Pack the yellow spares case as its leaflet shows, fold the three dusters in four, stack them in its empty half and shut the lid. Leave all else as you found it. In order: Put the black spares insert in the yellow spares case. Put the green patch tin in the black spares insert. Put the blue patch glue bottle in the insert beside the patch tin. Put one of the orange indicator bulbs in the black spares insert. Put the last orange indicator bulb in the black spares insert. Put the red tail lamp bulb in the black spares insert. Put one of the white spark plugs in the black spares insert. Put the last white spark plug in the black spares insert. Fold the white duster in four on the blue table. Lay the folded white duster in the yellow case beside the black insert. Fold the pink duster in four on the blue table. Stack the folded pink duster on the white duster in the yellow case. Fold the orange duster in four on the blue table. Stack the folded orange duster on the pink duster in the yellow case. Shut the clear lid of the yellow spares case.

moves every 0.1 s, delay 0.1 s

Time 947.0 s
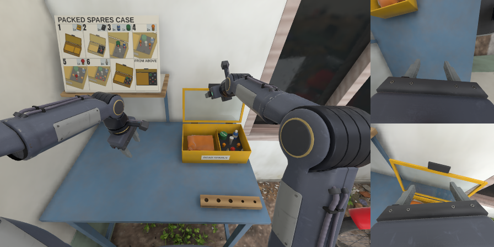C542 R535591413491559580597486521093e548539290 L445616346506599516475517405065e421535265 E500541

R502490513505511508504 L483501483499502501503
R503491513505511508500 L483501484499503501500
R503491512505511507500 L484502484499503501500
R502493509504508505500 L488501487
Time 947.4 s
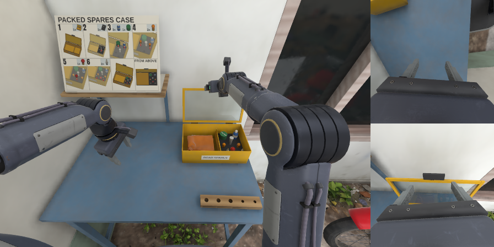C542 R536587419499552585600497504097e540541292 L438617340505599514471515406068e419534258 E500541

R501495505503505503500 L493500491500501501500
R501497502502503502500 L497500495
hold
hold
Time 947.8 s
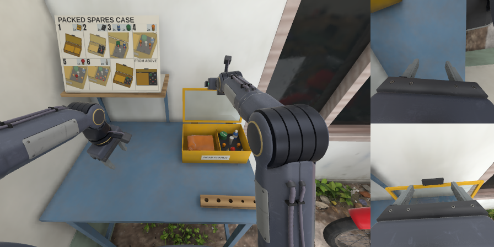C542 R536586421501550587600500499097e537542293 L435617337504599514470515406068e419534256 E500541

hold
R501499499
hold
R502499499 L502499500
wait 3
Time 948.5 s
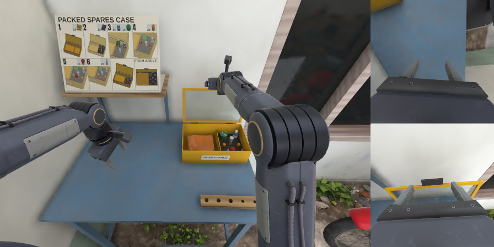C542 R537586421501550587600500499097e537542293 L436617338504599514470515406068e419534256 E500541

R501501501
R501502503
R501503506
R500504508500500500497
